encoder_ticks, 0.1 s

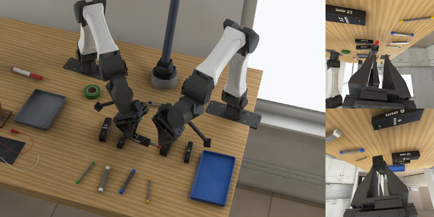R joints 44 20 92 38 73 -40, 372 30 89, 15 54 -83, -99 6 -13, 21. L joints 13 2 106 52 52 -72, 383 152 125, 12 -65 -75, 99 2 14, 27. Camera 1437 558 1444, -65 -25 -72, -38 92 2
2546,2272,3098,2477,2879,1591,21,2199,2072,3252,2642,2645,1232,27

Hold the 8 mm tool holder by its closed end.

2549,2269,3108,2462,2891,1620,11,2170,2036,3252,2659,2652,1258,27
